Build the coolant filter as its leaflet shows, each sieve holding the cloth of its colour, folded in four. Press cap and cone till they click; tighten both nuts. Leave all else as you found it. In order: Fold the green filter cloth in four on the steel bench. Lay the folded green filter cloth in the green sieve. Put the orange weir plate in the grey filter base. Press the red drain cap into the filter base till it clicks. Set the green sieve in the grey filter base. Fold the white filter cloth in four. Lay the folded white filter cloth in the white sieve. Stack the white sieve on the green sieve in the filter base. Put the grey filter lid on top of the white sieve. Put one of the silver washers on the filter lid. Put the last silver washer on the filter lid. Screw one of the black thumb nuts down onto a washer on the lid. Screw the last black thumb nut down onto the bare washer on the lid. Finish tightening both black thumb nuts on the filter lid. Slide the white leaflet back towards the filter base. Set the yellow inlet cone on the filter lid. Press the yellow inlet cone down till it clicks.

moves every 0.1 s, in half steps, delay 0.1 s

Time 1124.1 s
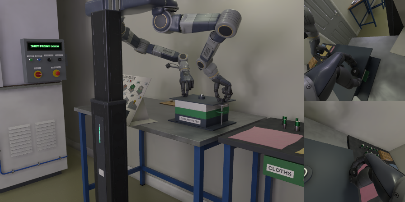C510 R593563625500600500597500523021t515529624i524565625m504566625r490540562l479539556e578471553 L547563675500600500491500600045t515483625i524423625m506423626r490460566l478461560e481489730

Rr500500497l500500498
hold
R498498499500510500500t506542478m502480490r500501497l500500498
R498498499500524500500
R498498499500522500500
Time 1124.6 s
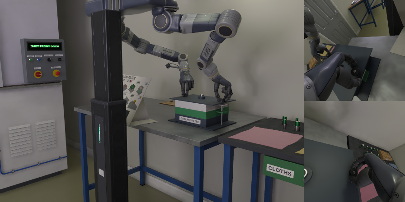C510 R593563625500600500598500520021t514529624i523565625m503565625r490540559l479539553e578472553 L547563675500600500491500600045t515483625i524423625m506423626r490460566l478461560e481489730

Rr499501498l500501499
hold
hold
R500498497498514499500e506510515
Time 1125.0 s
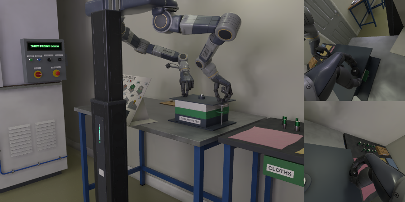C510 R593563625500600500599500511021t512529624i524565625m504565625r490541557l479541552e578474554 L547563675500600500491500600045t515483625i524423625m506423626r490460566l478461560e481489730

R498498499498526499500t509542478r500502499l500501499
R500498497500520500500
hold
Rt513542478m501478489
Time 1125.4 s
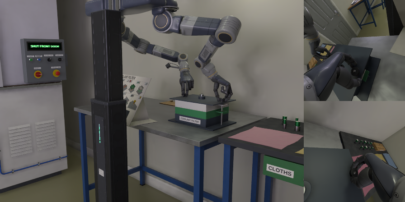C510 R593563626500600500600500500021t509529624i524564625m504566625r490543556l478542551e579477556 L547563675500600500491500600045t515483625i524423625m506423626r490460566l478461560e481489730

hold
R498498496t511533487i497483494m500483493
Rt502513497i499494498m498494498
Rt497500500i500501500m497501500
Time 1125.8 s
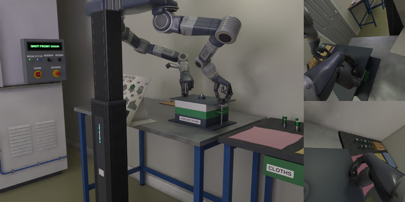C510 R593563625500600500600500499022t512528624i524564625m508566625r490543556l478542551e579477556 L547563674500600500491500600045t515483625i524423625m506423626r490460566l478461560e481489730

Rt498499499i500502500m498502500
Rt499498499i500503500m499504500
Rt499497499i500503500m499504500
Rt502488500i500511500m500511500r500498504l500499504
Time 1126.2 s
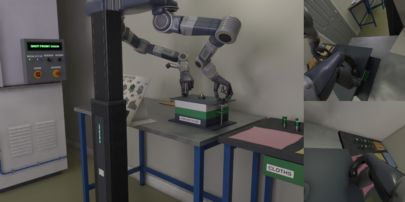C510 R593563625500600500600500499027t510526624i524567625m505568625r490543556l478542551e579477556 L547563675500600500491500600045t515483625i524423625m506423626r490460566l478461560e481489730

Rt504490500i500509500m501508500r500499504l500499503
Rt505494501i500506500m501505500r500498507l501498506
Rm501500500r500500504l500499503
Rr500500504l500500503
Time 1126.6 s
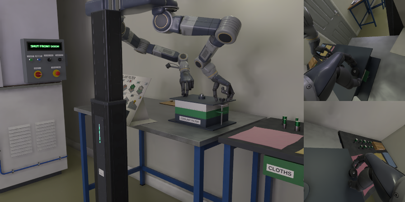C510 R593563625500600500600500498046t513516624i524577625m506577625r490542560l478540554e579477556 L547563674500600500491500600045t515483625i524423625m506423626r490460566l478461560e481489730

Rr500500502l500500502
Rr500500502
hold
Rr500500501l501500501
R497494500r500499501 L497494500
R497472500 L497474500
